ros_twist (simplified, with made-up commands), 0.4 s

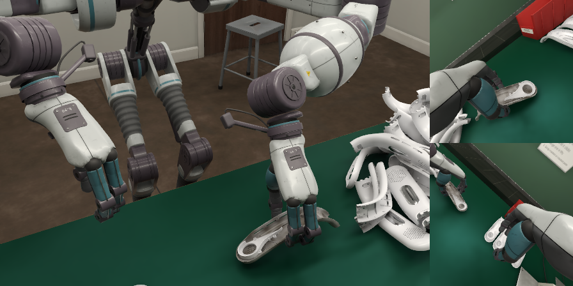R 769 -341 197, -1 -1 -100, 97 26 -1, 50, tips 21 22 153, 30 93 155, 6 93 155. L 865 -26 69, 4 -1 -100, -99 10 -4, 47, tips 22 -23 153, 30 -92 155, 6 -89 155. Camera 1297 -396 655, -73 37 -58, 45 90 1

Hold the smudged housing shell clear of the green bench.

right_twist: {linear: {x: 0.000, y: 0.000, z: 0.000}, angular: {x: 0.00, y: 0.00, z: 0.00}}
right_gripper: {position: 0.051}
right_thumb: {thumb_x: 0.000, thumb_y: 0.000, thumb_z: 0.000}
right_index: {index_x: 0.000, index_y: 0.000, index_z: 0.000}
right_middle: {middle_x: 0.000, middle_y: 0.000, middle_z: 0.000}
left_twist: {linear: {x: 0.028, y: -0.043, z: 0.051}, angular: {x: 0.45, y: -0.09, z: -0.48}}
left_gripper: {position: 0.032}
left_thumb: {thumb_x: 0.000, thumb_y: 0.000, thumb_z: 0.000}
left_index: {index_x: 0.000, index_y: 0.000, index_z: 0.000}
left_middle: {middle_x: 0.000, middle_y: 0.000, middle_z: 0.000}
